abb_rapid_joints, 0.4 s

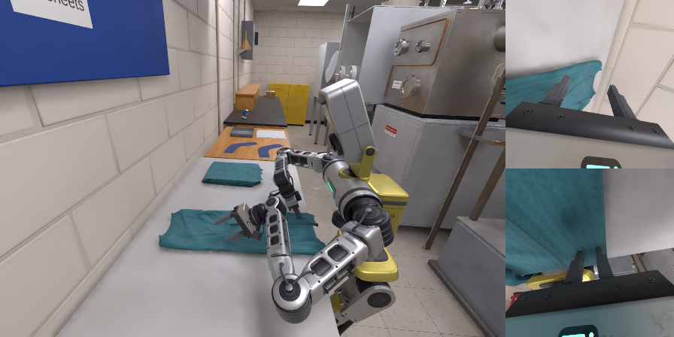R joints 75 51 -88 138 -76 94 -95, 183 -160 869, -47 -3 -88, 6 -100 0, 23. L joints 65 37 -72 128 -163 94 -15, 492 106 961, 85 0 -53, 53 -3 85, 70. Torso joints 355. Base. Camera 365 760 1501, 4 -91 -41, -100 -6 4
T_ROB_R: MoveAbsJ [74.7,50.8,-88.0,138.1,-75.9,93.7,-95.3], vmax, fine, tool0;
T_ROB_R: g_MoveTo 22.8;
T_ROB_L: MoveAbsJ [65.2,36.8,-72.3,128.2,-162.6,94.2,-15.0], vmax, fine, tool0;
T_ROB_L: g_MoveTo 70.1;
Set_torso [354.9];
Set_base [0.0,0.0,0.0];

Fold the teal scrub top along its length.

T_ROB_R: MoveAbsJ [74.2,50.9,-88.4,138.5,-76.7,93.3,-95.0], vmax, fine, tool0;
T_ROB_R: g_MoveTo 25.8;
T_ROB_L: MoveAbsJ [65.4,37.1,-72.7,128.5,-162.3,94.7,-12.6], vmax, fine, tool0;
Set_torso [356.1];
Set_base [-0.2,0.0,0.0];
